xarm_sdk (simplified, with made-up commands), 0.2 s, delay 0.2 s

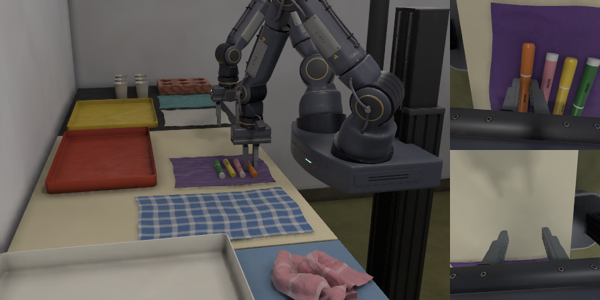R 339 -284 88, 0 0 -100, -100 3 0, 52. L 325 -28 18, -1 0 -100, 100 -3 -1, 15. Base. Camera 676 1340 528, -19 -93 -31, -98 20 0
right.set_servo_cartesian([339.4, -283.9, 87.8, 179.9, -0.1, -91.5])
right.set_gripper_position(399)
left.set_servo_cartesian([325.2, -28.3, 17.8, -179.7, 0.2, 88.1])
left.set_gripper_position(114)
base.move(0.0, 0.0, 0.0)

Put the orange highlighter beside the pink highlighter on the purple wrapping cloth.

right.set_servo_cartesian([339.5, -283.7, 87.8, 179.9, -0.1, -91.5])
left.set_servo_cartesian([324.7, -39.8, 19.6, -179.8, 0.2, 88.2])
left.set_gripper_position(0)
